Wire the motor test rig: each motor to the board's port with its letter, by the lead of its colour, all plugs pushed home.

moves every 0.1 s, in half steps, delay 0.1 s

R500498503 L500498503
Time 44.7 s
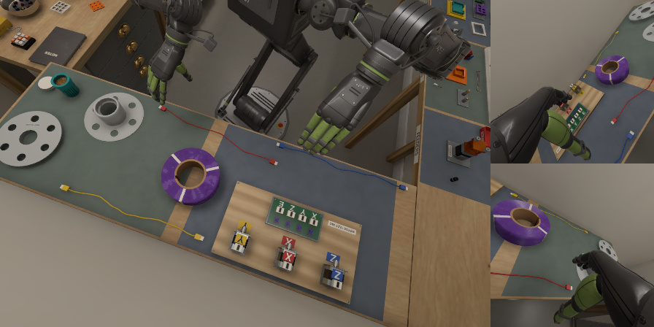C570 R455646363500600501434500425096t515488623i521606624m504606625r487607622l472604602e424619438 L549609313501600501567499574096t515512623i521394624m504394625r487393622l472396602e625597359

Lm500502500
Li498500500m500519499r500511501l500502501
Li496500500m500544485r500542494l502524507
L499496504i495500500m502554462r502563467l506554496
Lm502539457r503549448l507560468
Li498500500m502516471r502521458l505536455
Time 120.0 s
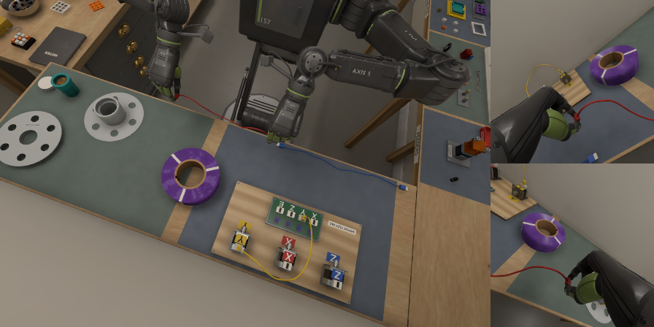C570 R457645357505600496461498408003t514535624i516560626m507545563r490542556l478542551e411614435 L529645325491600497536506593003t516466624i515441626m507455563r490458556l478459551e619597340

R526482491487498466500 L497482513516496534500
R526482491487498466500 L498482512514498536500e541518519
R525482489486498464500 L500482513513498534500
R526482491484500466500 L498484514514498533500
R526482491486500467500 L497484513516496534500
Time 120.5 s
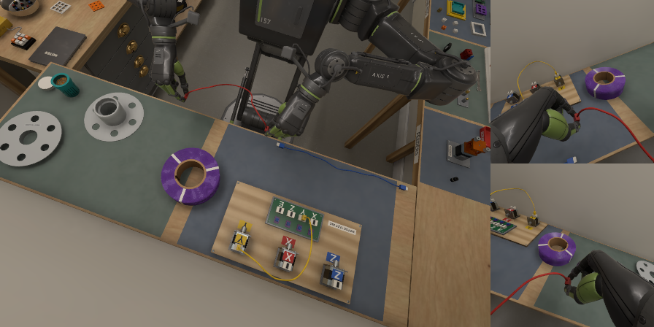C570 R464640354536592486462500407003t514535624i516560626m507545563r490542556l478542551e410615442 L526640328461592510532504595003t514466624i515440626m507455563r490458556l478459551e631603345

R526484491487498466500 L497484513516496534500
R525484489487498466500 L498484512514498533500
R522486493488498471500 L498486512512498529500t500490497i502512496
R517490496491500479500 L499490510509498521500
R510494498495500488500 L500494506505498512500
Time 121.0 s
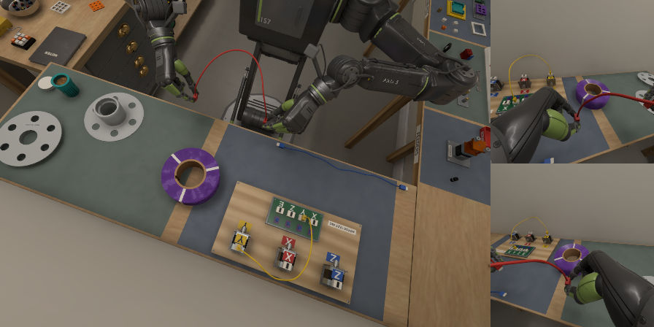C570 R472636350562575476463501407003t514535624i516560626m507545563r490542556l478542551e410617448 L524636332436574519528500596003t514466624i515441626m507455563r490458556l478459551e639609350

L500496503502500507500
hold
hold
Rt501510497r499501500
hold
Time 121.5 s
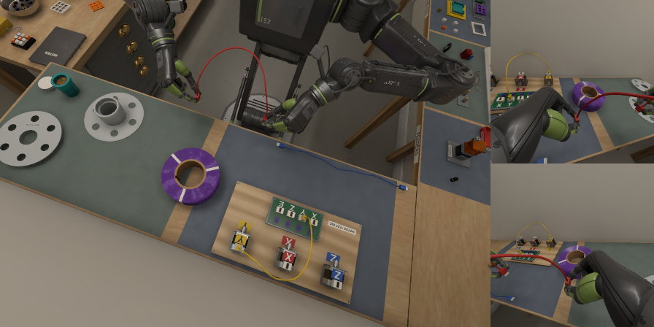C570 R473635350566571474463501407003t514535624i516560626m507545563r490542556l478542551e410618448 L524635333431569521528499596003t513466624i516441626m507455563r490458556l478459551e641610351

hold
hold
hold
hold
B501502500
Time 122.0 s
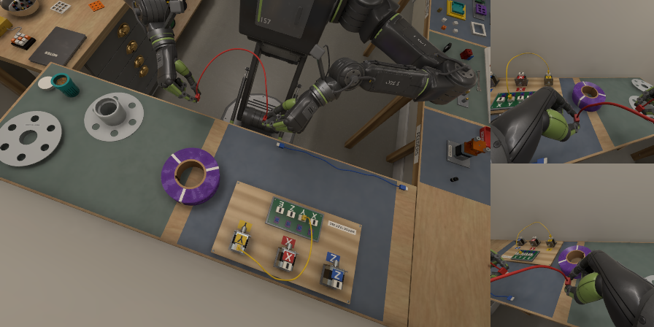C570 R473635350566571474463501407003t513535624i516560626m507545563r490543556l478542551e410618448 L524635333431569521528499596003t513466624i516441626m507455563r490458556l478459551e641610351

B505511500
B510524500
B516537500
B520547500
B523554500
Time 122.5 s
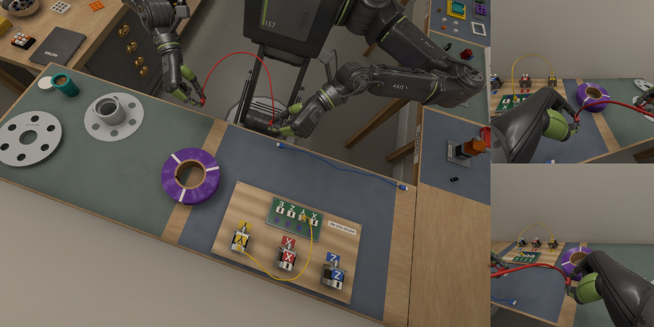C570 R477635346566570474463500407003t513535624i516560626m507545563r490543556l478542551e417618441 L528635329431570520528499596003t513466624i516441626m507455563r490458556l478459551e648610345

B524557500
R497498503 B524556500
B522551500
B518543500
B514533500
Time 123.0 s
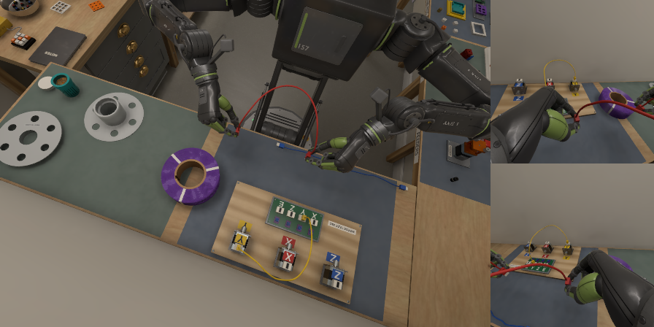C570 R505635322566571475463501407003t513535624i516560626m507545563r490543556l478542551e441618421 L555635304431569521528499596003t513466624i516441626m507455563r490458556l478459551e671610323

B509521499
hold
hold
Lt503489497i502510497
hold
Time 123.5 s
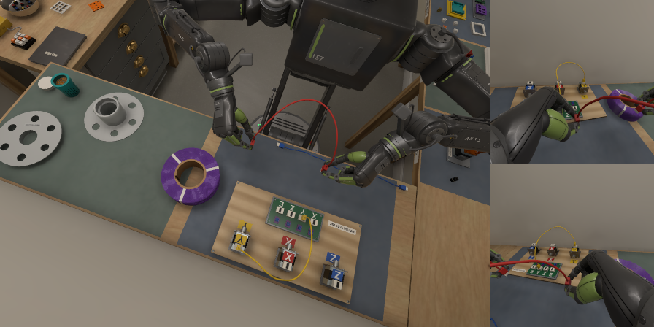C570 R512635315566571474463501407003t513535624i516560626m507545563r490543556l478542551e448617415 L562635298431569521528499596003t513466624i516441626m507455563r490458556l478459551e679610315

hold
hold
hold
L500498503
hold
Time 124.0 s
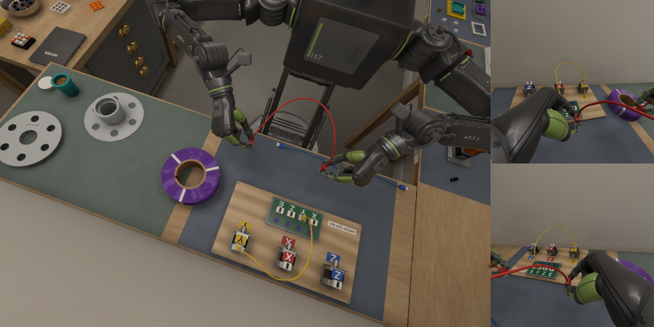C570 R512635315566571474463501407003t513535624i516560626m507545563r490543556l478542551e448618414 L562635298431569521528499596003t514466624i516441626m507455563r490458556l478459551e679610316

hold
hold
hold
hold
R510492488 L504498493
R522486468 L506498481
